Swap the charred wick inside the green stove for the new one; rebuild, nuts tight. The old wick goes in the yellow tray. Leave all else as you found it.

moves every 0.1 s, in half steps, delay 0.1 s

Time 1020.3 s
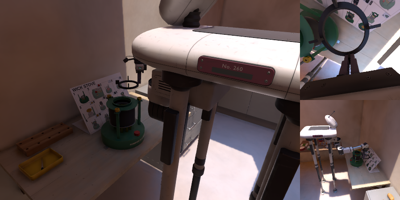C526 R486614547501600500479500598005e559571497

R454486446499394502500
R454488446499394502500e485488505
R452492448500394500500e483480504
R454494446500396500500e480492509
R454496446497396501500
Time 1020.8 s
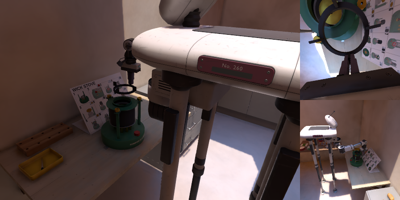C526 R474611533501600501408500538005e556567498

R454500446497394501500
R452502445498394499500e472494510
R450504442498396499500e467488510
R446510437498410499500e463498514
R442516434497426501500e458512518
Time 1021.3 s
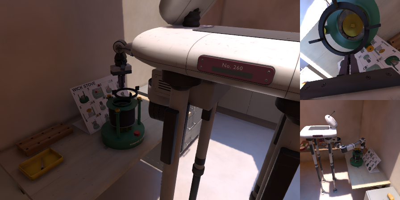C526 R461612518500600501416501446005e549567501

R458520451497456501500
R476520470
R491514487498498499500
hold
hold
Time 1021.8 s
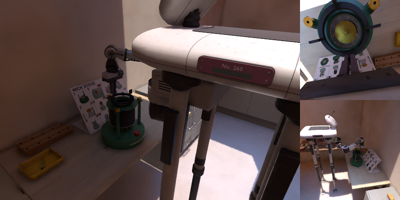C526 R452617507499600500440499420005e542570504

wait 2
R500500500499500497500
R500504500
R501506498
R503508499
R503510499
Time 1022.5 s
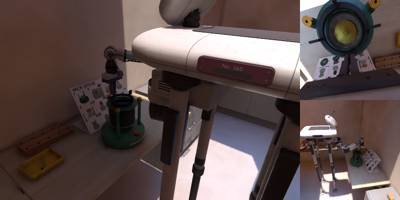C526 R452618507500600500440500420005e541571504

R500510500
R500510500
R500508500
R501510498
R501508498
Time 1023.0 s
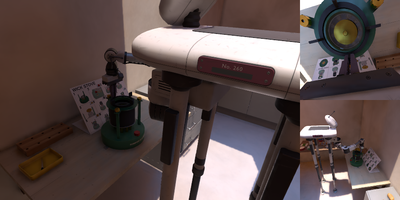C526 R452621508500600500440500420005e542572504

hold
hold
R500502500502500501515
hold
hold
hold
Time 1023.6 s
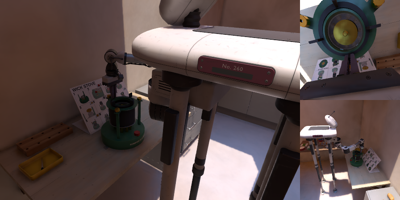C526 R452622507500600500440500420005e542573504

hold
hold
R500496500
R500482500
R500466500500500500540
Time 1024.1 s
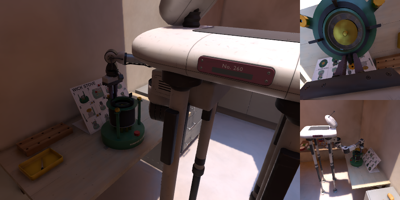C526 R452622507500600500440500420020e542573504

R500452493500500500540
R501444479500500500540
R504442453500500500540
R506442423500500500540
R506444402500500500532
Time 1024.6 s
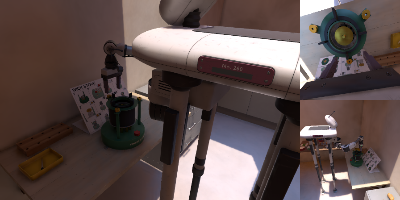C526 R453608501500600500440500420085e541567503

R508450391
R508456387
R508460384e484454488
R508464391e480454487
R509472401e480460487
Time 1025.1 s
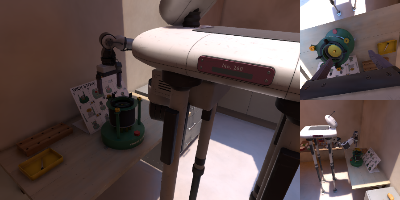C526 R455596472500600501440501420109e539556500

R505484425e482472491
R502496449e486484496
R500500474e491494499
Re497500501
hold
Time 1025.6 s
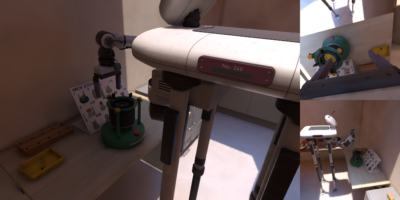C526 R456593458500600501440501420109e535549498

hold
hold
hold
hold
hold
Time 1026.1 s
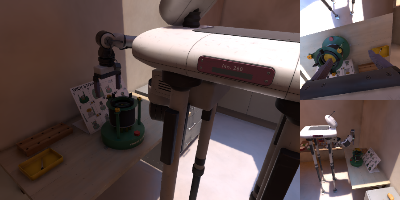C526 R456593458500600500440500420109e535549498

hold
hold
hold
hold
hold
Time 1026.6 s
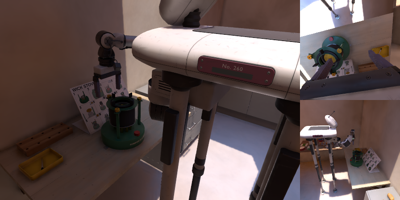C526 R456593458500600500440500420109e535549498

done
